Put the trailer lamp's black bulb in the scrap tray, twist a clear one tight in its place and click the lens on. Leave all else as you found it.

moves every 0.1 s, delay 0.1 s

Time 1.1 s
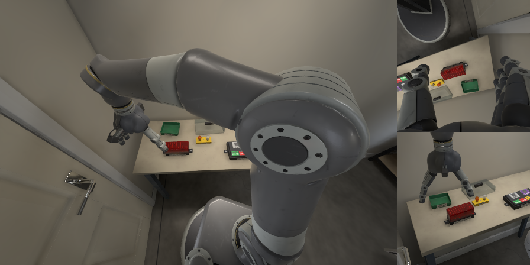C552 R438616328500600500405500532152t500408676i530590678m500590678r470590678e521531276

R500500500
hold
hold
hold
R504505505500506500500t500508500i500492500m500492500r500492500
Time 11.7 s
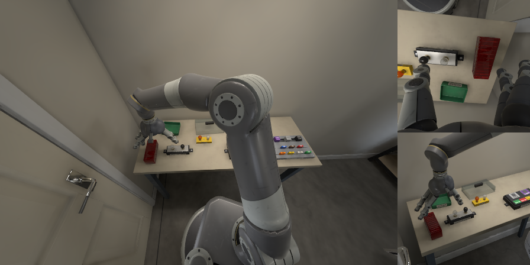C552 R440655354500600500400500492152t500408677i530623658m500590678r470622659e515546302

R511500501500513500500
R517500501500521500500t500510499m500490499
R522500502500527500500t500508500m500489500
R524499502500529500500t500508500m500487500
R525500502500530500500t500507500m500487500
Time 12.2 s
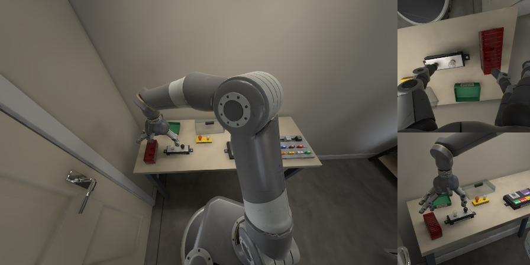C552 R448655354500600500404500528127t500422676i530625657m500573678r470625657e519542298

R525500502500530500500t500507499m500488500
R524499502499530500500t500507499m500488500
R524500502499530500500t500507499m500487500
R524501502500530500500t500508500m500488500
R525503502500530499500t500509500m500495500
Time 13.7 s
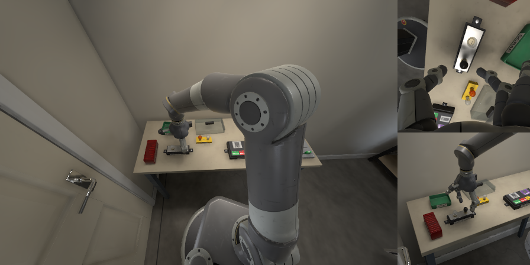C552 R471661356500600500470500595068t500450676i530624658m500541678r470621660e523538292

R500517500t500512501m500489501
R500514500t500512500m500488500
R500509499t500512500m500488500r500502498
R500505500t500512500m500488500
R500502500t500512500m500495500
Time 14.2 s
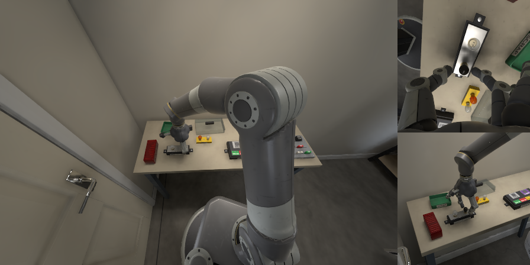C552 R471668356500600500470500595040t500463676i530624657m500526678r470623659e521540296

Rt500512500m500495500
Rm500498499
Rt500506497i500497503m500485494r500501499
Rt500512494i500493506m500473488r500497502
R500500499500498500500t500514493i500493506m500469486r500493505
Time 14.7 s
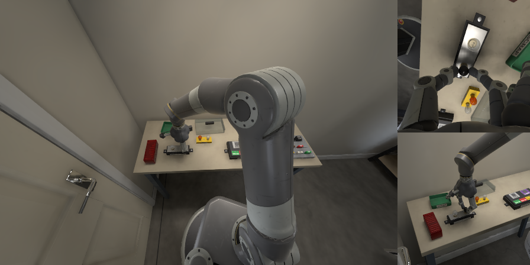C552 R471669356500600500470500595020t500477675i530623658m500520678r470621660e521540296

R501499499500490500500t500516493i500492506m500468485r500492506
R501499498500480500500i500492506r500495504
R501499498500465500500t500518493i500492506m500467484r500498501
R501499498500452500500i500492505
R501499498500447500500i500492505r500499500
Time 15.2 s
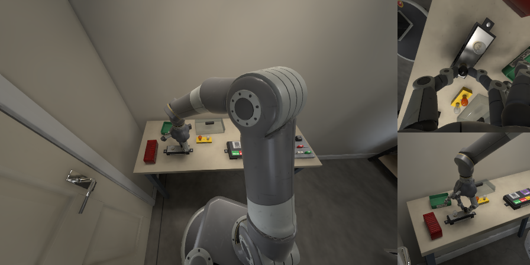C552 R470669356500600500434500575017t500478674i530612667m500518677r470609670e524541298

R501499499500446500500i500492505r500495503
R502499499500446500500i500492505r500493504
R502499499500446499500i500492504r500493504
R502499499500446499500
R502499499499448500500r500496502
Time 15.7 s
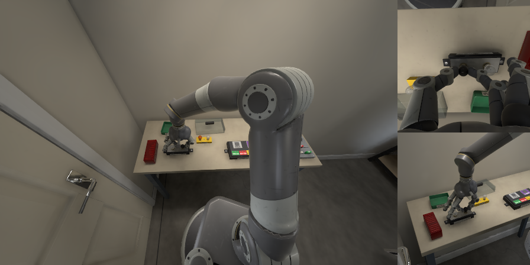C552 R470669356500600501401500483017t500478674i530599674m500518677r470602673e531542302

R502497499499461500500i500496502
R501495500500476500500
R500496500500489500500i500497501r500497501
R501498501500497500500
hold
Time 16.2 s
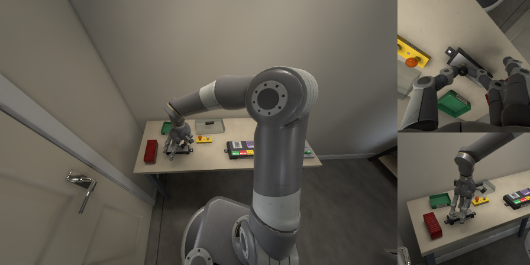C552 R470668356500600500423500436017t500477675i530595676m500517677r470599675e534543304

Rr500497501
R501498500t500516494m500470486
R501489500t500514495m500473488
R500477501t500512496m500476490
R496467507t500511496m500478491
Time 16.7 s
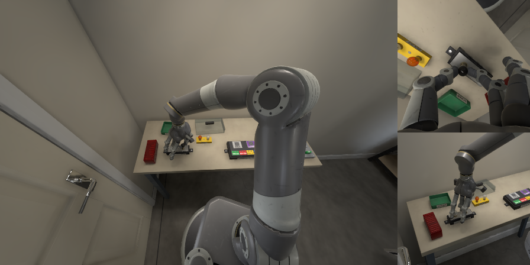C552 R471666356500600500423499436017t500477675i530594676m500517677r470595676e534542303

R490465516500502499500t500510496m500480492
R482476531500505499500t500510496m500481492
R476490542500506500500t500509496m500483493
R473499548500507500500
R473501549500507500500m500484494
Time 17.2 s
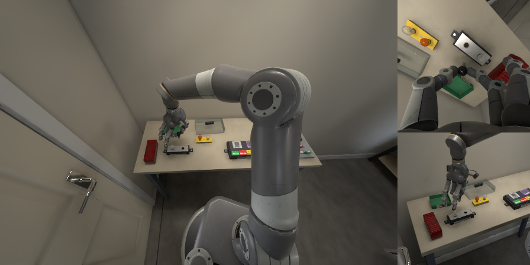C552 R462652371500600500419500442018t500475675i530594676m500516677r470595676e528549310

R472501548500507500500t500510497
R474503546501506500500m500485494
R477512540501505500500
R482521532501505500500
R489525519
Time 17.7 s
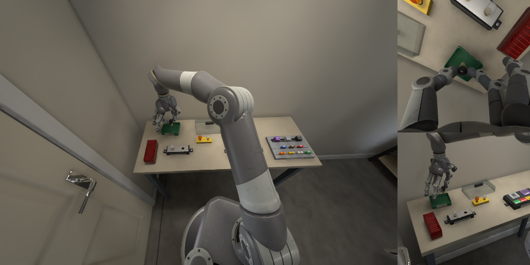C552 R449654394501600499413500451018t500475675i530594676m500516677r470595676e514567323

R495523508
R500514502502500501500
hold
hold
hold
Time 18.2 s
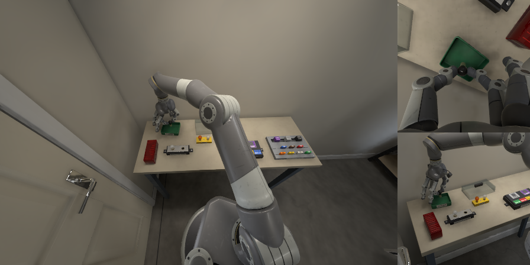C552 R447663399500600500411500453018t500475675i530594676m500516677r470595676e511574326

R500508500
R500515500
R500517500
R500515500
R500512500
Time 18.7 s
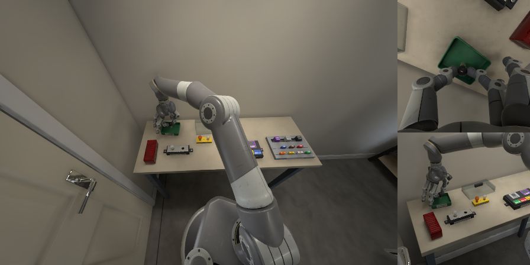C552 R446668399500600500412500453018t500475675i530594676m500516677r470595676e511576327

R500509500
R500504500
hold
hold
hold
Rt500507498m500489496
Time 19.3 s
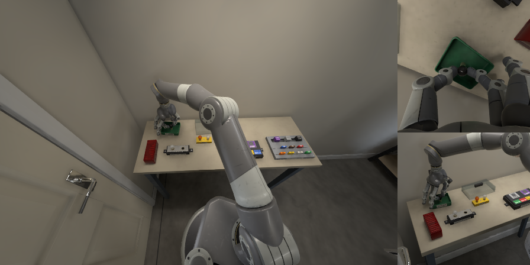C552 R446672399500600500412500453018t500475675i530594676m500516677r470595676e510577328

R501500500500499500500t500503499m500496499
R501500500500498500500t500499500m500501500
R500500500500498500500t500498500m500502500
Rt500496500m500503500
R500498499500499500500t500495500m500504500
R500490499t500487500i500514493m500516500r500514493
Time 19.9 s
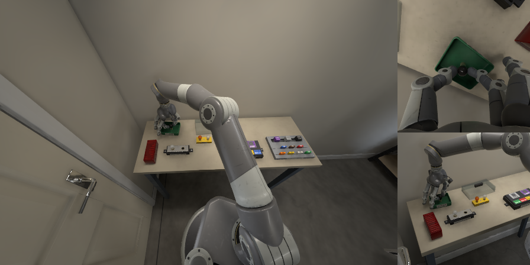C552 R446672399500600500413500451024t500472675i530594676m500519678r470595676e511577328

R501479500500499500500t500480500i500517491m500523500r500520489
R503468499t500482500i500521488m500522500r500522486
R508463497500499500500t500489500i500518488r500516489
R523470491500497500500i500513490m500507500r500512491
R537482485499495500500i500508493r500508494e534469489
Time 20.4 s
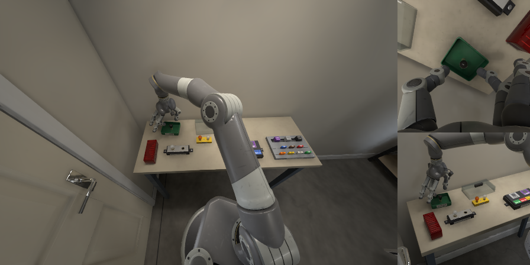C552 R449658398500600501414500449067t500454675i530618663m500543678r470619662e515568324

R546492483499494500500e540470488
R548498482499493500500
R548500481499493500500i500502499
R549500481500493500500
R550500481500493499500
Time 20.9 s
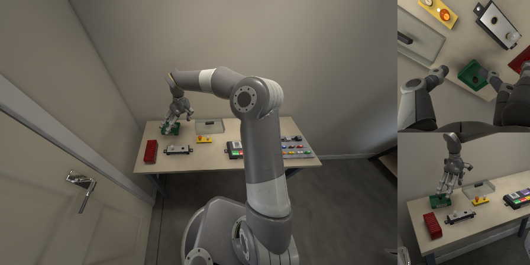C552 R472655389500600500420500440069t500453675i530624657m500545678r470624657e532555317

R549499481499494499500
R548499482499494500500
R548501482499493500500
R544507483499494500500
R536513486499495499500
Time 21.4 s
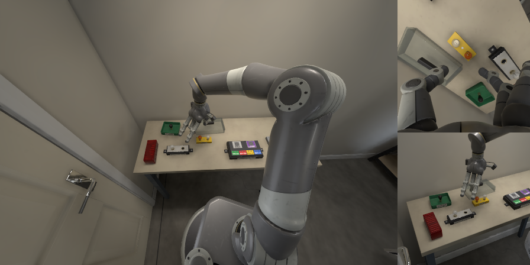C552 R501655378499600501430500429069t500453675i530625657m500545678r470624657e549542302

R522518492499497499500
R509519497
R503512500500500500500
R500504500r500500499
hold
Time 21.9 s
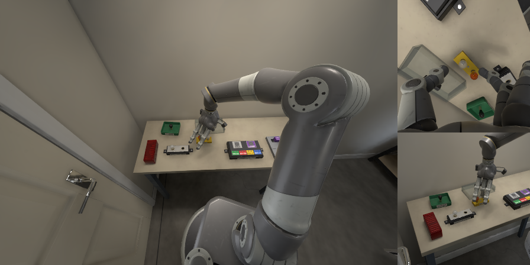C552 R509663375500600500433500426069t500453675i530625657m500545678r470624657e552542302

Rr500501499
R500501500t500504500m500496500
R501508501t500512500m500488500r500504496
R500515501
R500517502t500512500m500488500
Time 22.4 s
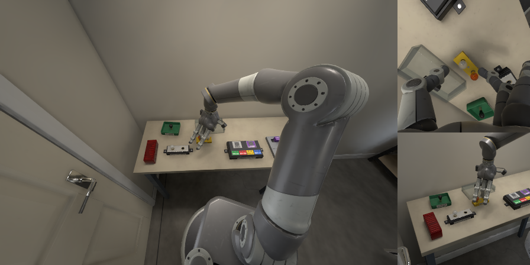C552 R509665375500600500433500426063t500456676i530625657m500542678r470622659e552543303

R500515501t500512500m500488500
R500510500t500512500m500488500
R500506499t500511500m500488500
R500503500t500511500m500490500
Rt500502500i500499501m500496499r500504496
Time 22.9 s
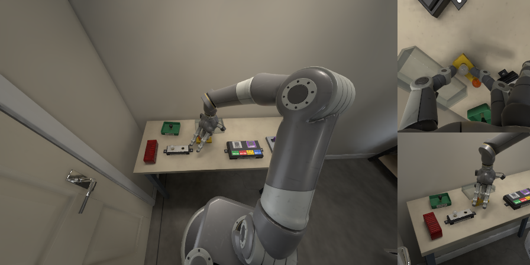C552 R509671375500600500433500426027t500473676i530625657m500524678r470620661e552546307

Rt500505499i500495504m500491497r500502499
Rt500507497i500493506m500485494r500498502
R500498500t500509497i500493506r500494505
R500488500t500510496i500492506m500486495r500492506
R500476499i500492506r500492506
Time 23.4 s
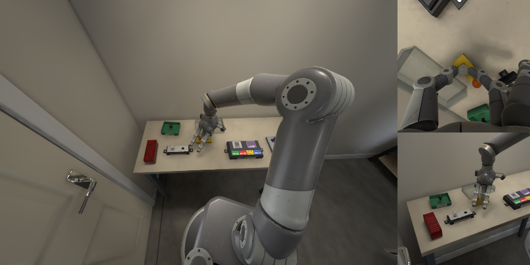C552 R509672375500600500433500426020t500476676i530619662m500519678r470618663e552546307

R498465498t500510497i500492506r500494504
R492460496i500492505r500494504
R478468489i500492505r500494503
R464480482i500493504r500494503
R454490477i500493504r500495503
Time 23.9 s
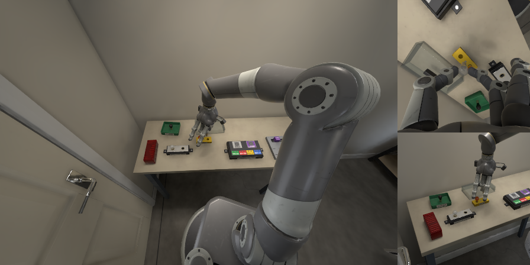C552 R505655373500600501433500426019t500477676i530607670m500519678r470607670e550539298

R451497475i500494503r500493504
R450500474
R451502476i500496502r500496502
R461511480i500496502r500498501
R472520486
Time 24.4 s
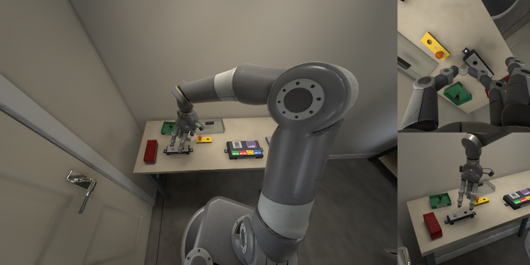C552 R478652360500600500433500426019t500477676i530599674m500519678r470599675e540538297

R486523493
R495520497
R500511500
hold
R501500500
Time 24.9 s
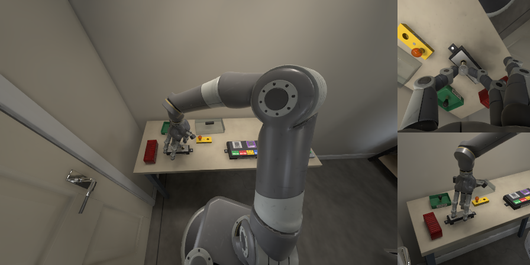C552 R470662356500600500433500426019t500477676i530596676m500519678r470598675e535542302

hold
R500501500
R500505500
R500509499
R500510499
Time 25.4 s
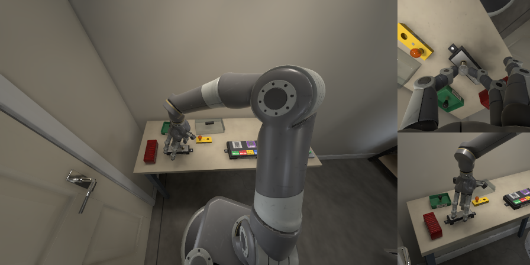C552 R471664356500600500433500426019t500477676i530596676m500519678r470598675e536542303

R500508500
R501506500
R501507500
R500509499
R500511499499501500500
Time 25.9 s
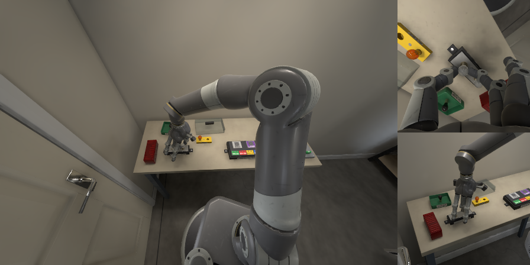C552 R470667356500600500433500426019t500477676i530596676m500519677r470598675e535543305

R500508499499509500500
R500501499500520500500
R502500498500533500500
R502500498500542500500
R502500498500545500500
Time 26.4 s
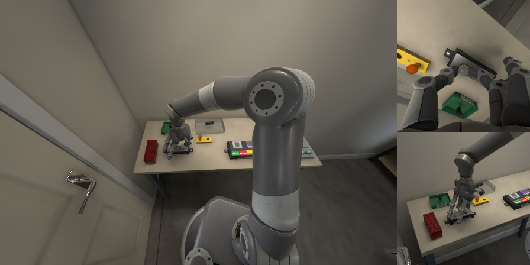C552 R470669356500600500410500456019t500477675i530596676m500520678r470598675e533543304

R502500497500543500500
R501500497499527500500
R501500497499510500500
hold
hold
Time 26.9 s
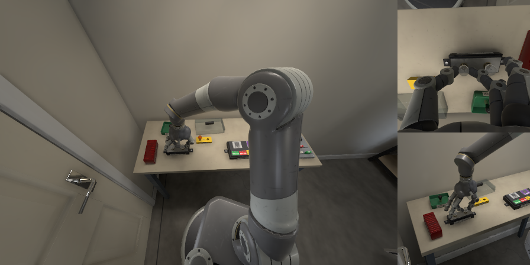C552 R470669356500600500400500504019t500478675i530596676m500520678r470598675e529542301

R501500497500514500500t500511496m500481493
R501500497500529500500t500518493i500501499m500471487r500501499
R500500497500539500500t500521491i500500499m500466484r500500499
R500500497499543500500r500499500
R500499497499538500500i500499500m500466484r500497501
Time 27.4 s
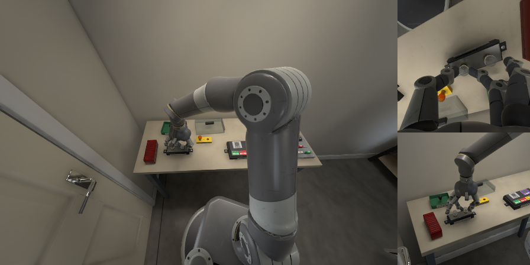C552 R471669356500600500412500548018t500479675i530596676m500520678r470598675e526541300

R499499498500531500500
R499499498500523500500i500499501
R499499498500516500500
R499497498500508500500
R498495497500503500500
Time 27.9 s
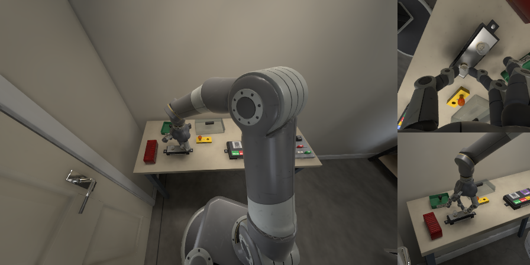C552 R471669356500600500442500581017t500479675i530595676m500519678r470596676e523541297

hold
hold
R499497499500505500500
R499499500500509500500
R499499499500513501500
R499499499500514501500
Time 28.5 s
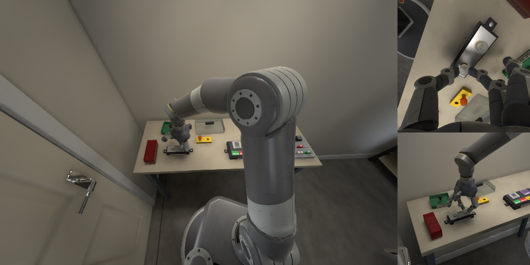C552 R471669357501600500448500585017t500479675i530595676m500519678r470596676e523541297

R498499499500510500500
hold
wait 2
Rt500515495m500471487r500499501
Rt500496504i500498500m500494500r500498501
Rt500463509i500497501m500525508r500496501
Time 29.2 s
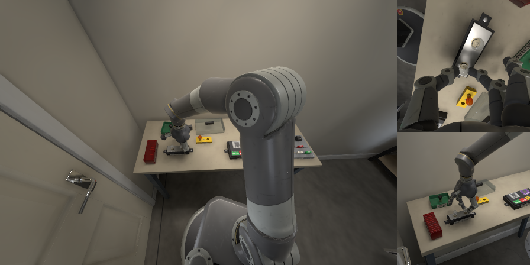C552 R471670356500600500459500591017t500479675i530595676m500519678r470595676e522540297

R499499499t500439504i500496502m500557505r500496502
Rt500442500m500566499
Rt500457494
Rt500475493m500524494
Rm500511496r500499500
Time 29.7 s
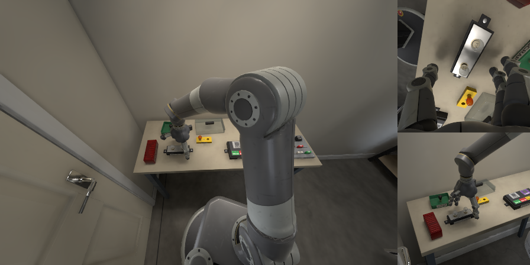C552 R471669356500600500460500592135t500421681i530591678m500579682r470591678e522540297

hold
R500494500t500505498i500492500m500494499r500491500
R500485500t500510499i500488500m500489499r500488500
R497475499500498500500m500489500r500489500
R490467499500493500500t500509499i500490499m500490499r500490499
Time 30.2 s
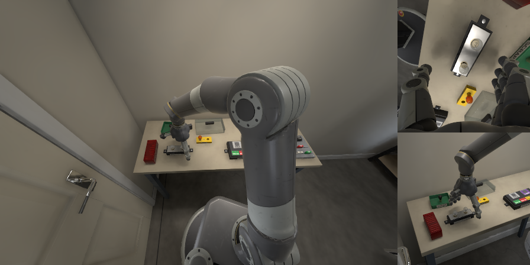C552 R471666356500600500460500592144t500415677i530583679m500582679r470583679e523539295

R480471498500486500500t500507499i500490499m500489499r500489499
R468484497500478500500t500507500i500489500m500489500r500489500
R461496496500472500500t500507500i500488500m500488500r500488500
R459500496499471500500t500507500i500495500m500494500r500494500
R460500496500471500500t500508500i500495500m500495500r500495500
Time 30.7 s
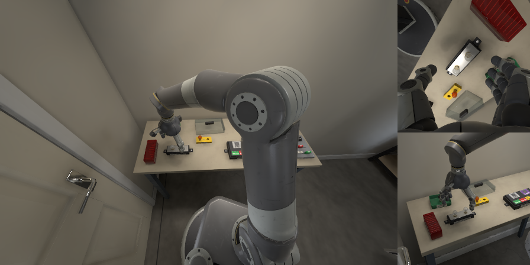C552 R458655355500600500433500574117t500426676i530567678m500566678r470567678e521539294

R460500496500471500500t500508499i500496500m500497500r500497500
R459500495500471500500t500499500i500498500m500498500r500498500
R459500496500472500500t500506501i500493500m500493500r500493500
R460503496500472501500t500503500i500499500m500499500r500499500
R463508496501473501500t500506500i500497500m500497500r500497500
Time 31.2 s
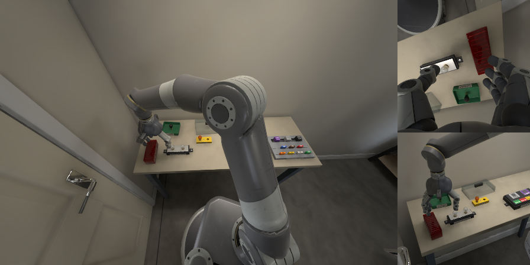C552 R435655353501600499404501527105t500432676i530561678m500560678r470560678e510548302

R472513498501480501500t500503499i500502500m500502500r500502500
R484517498500490501500i500501500m500502500
R495514499500496501500
R500507500
hold
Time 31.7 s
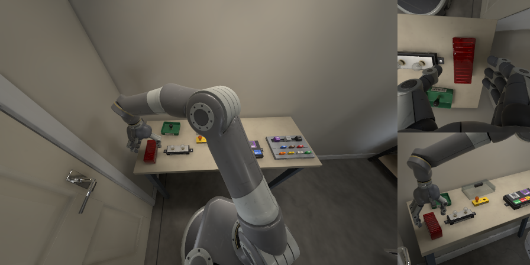C552 R423662352500600500400500496099t500438676i530560678m500560678r470560678e503556307

hold
hold
R500513500500500500500t500509500i500492500m500492500r500491500
R500526500500499500500t500512500i500488500m500488500r500488500
R500530500i500488500m500488500r500488500
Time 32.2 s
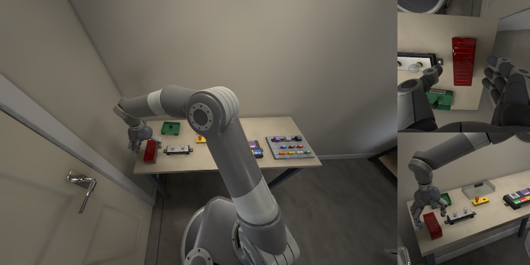C552 R423668352500600500400500495088t500443676i530554678m500554678r470554678e502558309

R500523500500499500500t500508500i500488500m500488500r500488500
R501516499t500506500i500488500m500488500r500488500
R500510500t500511500i500488500m500488500r500488500
Rt500511500i500488500m500488500r500488500
Rt500512500i500495500m500495500r500495500
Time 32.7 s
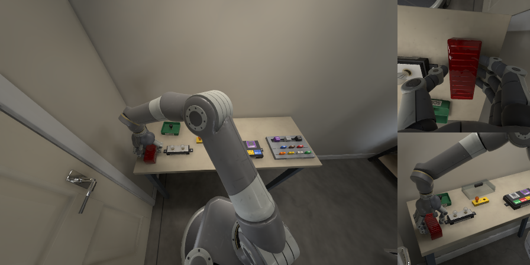C552 R422676352500600500400500494062t500454676i530539678m500539678r470538678e500561311

Rt500511500i500495500m500495500r500495500
Rt500504499
R500498500t500514496i500491498m500491498r500491498
R500490500t500524492i500485496m500485496r500485496
R500478500t500529491i500484496m500484496r500484496
R501467500t500529491i500483496m500483496r500483496
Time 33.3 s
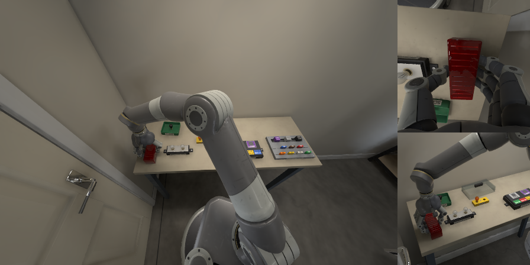C552 R422674352500600500400500494051t500460676i530534678m500534678r470534678e501560311

R502460500500501500500
R507460500500508500500
R514464501500516500500
R521477502500523500500
R525490503500528499500
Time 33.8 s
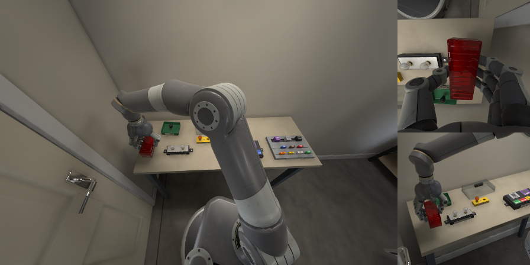C552 R426655352499600500400499507050t500461675i530534678m500534678r470534678e506551304

R526497504499530499500
R526499503499530500500
R527500503500530500500
R527499502500529499500
R527499503500529499500
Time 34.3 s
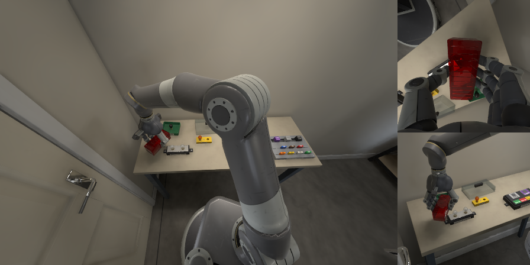C552 R440652354500600500419500559050t500461675i530534678m500534678r470534678e512544298

R527500503500530500500
R527500503500530500500
R527499503500530500500
R527501503500529500500
R525504502500528499500
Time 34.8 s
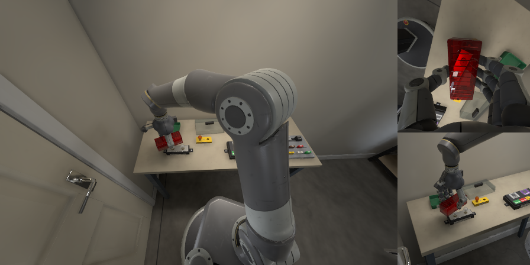C552 R455652355500600500465500594050t500461675i530534678m500534678r470534678e518539292

R518511502500520499500
R509516501500510500500
R504512500500504500500
hold
R500499500500500500500
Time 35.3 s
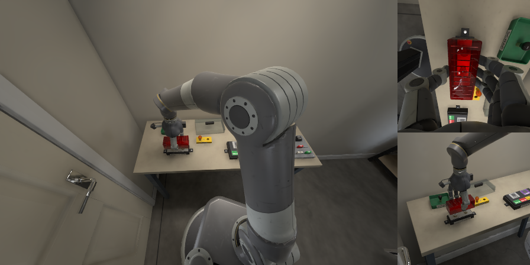C552 R463658356500600500496500600050t500461675i530534678m500534678r470534678e519538291

hold
hold
hold
R500508500
R500518500
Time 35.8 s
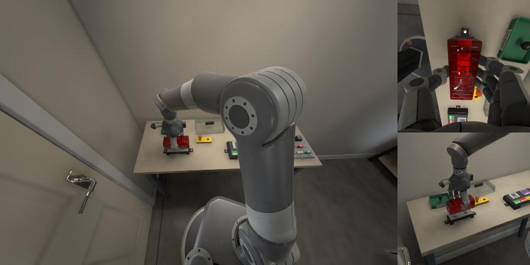C552 R463657356500600500496500600050t500461675i530534678m500534678r470534678e519538292

R500523500
R500522500
R500518500
R500514500e500505508
R500511500
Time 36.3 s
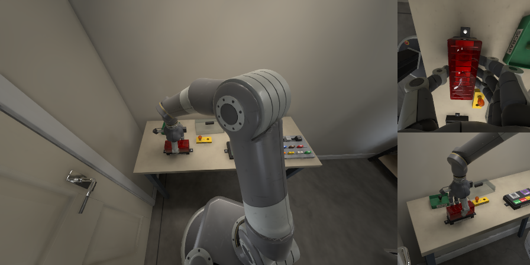C552 R463668356500600500496500600050t500461675i530534678m500534678r470534678e516542296

R501510499
R501512499
R501515499
R501515499
hold
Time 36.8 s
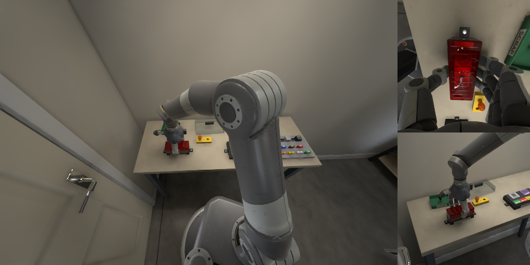C552 R462671357500600501496499600050t500461675i530533678m500533678r470533678e516543299

hold
R501510499
R501505499
R501501499
R501497499
R501496499
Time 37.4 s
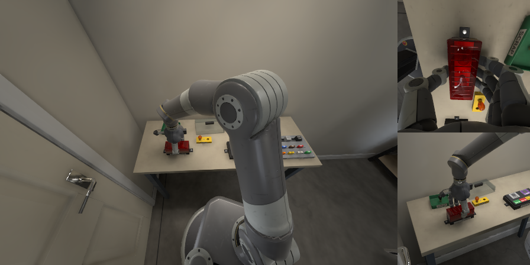C552 R463670356500600501496499600050t500460675i530534678m500533678r470533678e517542297

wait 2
R501497499t500515496i500492498m500492498r500492498
R501498499t500499500i500499500m500499500r500499500
Rt500498500i500501500m500501500r500501500
R501499499t500497500i500503500m500503500r500503500
Rt500497500i500504500m500504500r500504500
R501498499t500492500i500510500m500510500r500510500
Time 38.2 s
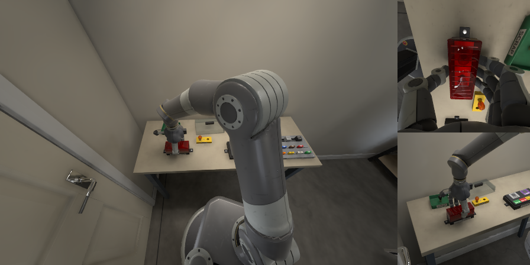C552 R463670356500600500496500600055t500458675i530536678m500536678r470536678e517542298

R500488500t500484501i500518500m500518500r500518500
R500476500t500477501i500524500m500524500r500524500
R500462500t500475501i500526500m500527500r500527500
R500453500t500473500i500527500m500527500r500524500
R500450500t500469499i500525500m500525500r500527500
